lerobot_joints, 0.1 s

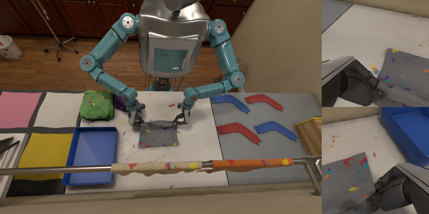R joints 56 49 -68 110 44 -68 117, 499 -166 45, 3 62 -78, 67 -59 -45, 0, tips 14 51 121, 23 55 127, 5 37 120. L joints 66 30 -83 106 38 -77 139, 492 44 46, 7 -62 -78, -63 -64 45, 0, tips 16 -40 125, 21 -51 126, 4 -43 123. Torso joints 300. Base. Camera 812 -132 905, -45 9 -89, 2 100 9
{"right_j1.pos": 55.7, "right_j2.pos": 48.7, "right_j3.pos": -68.3, "right_j4.pos": 109.9, "right_j5.pos": 44.1, "right_j6.pos": -68.0, "right_j7.pos": 117.1, "right_grip.pos": 0, "right_thumb_x.pos": 14.4, "right_thumb_y.pos": 51.0, "right_thumb_z.pos": 120.8, "right_index_x.pos": 23.4, "right_index_y.pos": 54.6, "right_index_z.pos": 126.9, "right_middle_x.pos": 5.3, "right_middle_y.pos": 36.6, "right_middle_z.pos": 119.7, "left_j1.pos": 65.9, "left_j2.pos": 29.9, "left_j3.pos": -82.5, "left_j4.pos": 106.3, "left_j5.pos": 37.8, "left_j6.pos": -76.6, "left_j7.pos": 138.6, "left_grip.pos": 0, "left_thumb_x.pos": 15.7, "left_thumb_y.pos": -39.8, "left_thumb_z.pos": 124.7, "left_index_x.pos": 21.3, "left_index_y.pos": -50.9, "left_index_z.pos": 125.8, "left_middle_x.pos": 4.5, "left_middle_y.pos": -42.5, "left_middle_z.pos": 123.1, "t1.pos": 299.9, "forward.pos": 0.0, "left.pos": 0.0, "turn_left.pos": 0.0}

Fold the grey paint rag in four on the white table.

{"right_j1.pos": 54.0, "right_j2.pos": 49.0, "right_j3.pos": -68.5, "right_j4.pos": 110.1, "right_j5.pos": 43.4, "right_j6.pos": -67.1, "right_j7.pos": 118.0, "right_grip.pos": 0, "right_thumb_x.pos": 19.3, "right_thumb_y.pos": 74.1, "right_thumb_z.pos": 107.3, "right_index_x.pos": 17.6, "right_index_y.pos": 24.8, "right_index_z.pos": 112.1, "right_middle_x.pos": 5.6, "right_middle_y.pos": 35.3, "right_middle_z.pos": 118.9, "left_j1.pos": 64.2, "left_j2.pos": 30.1, "left_j3.pos": -82.8, "left_j4.pos": 106.5, "left_j5.pos": 36.9, "left_j6.pos": -76.0, "left_j7.pos": 139.6, "left_grip.pos": 0, "left_thumb_x.pos": 19.6, "left_thumb_y.pos": -75.2, "left_thumb_z.pos": 106.2, "left_index_x.pos": 18.5, "left_index_y.pos": -26.7, "left_index_z.pos": 113.7, "left_middle_x.pos": 5.1, "left_middle_y.pos": -34.6, "left_middle_z.pos": 117.8, "t1.pos": 299.9, "forward.pos": 0.0, "left.pos": -0.2, "turn_left.pos": 0.0}
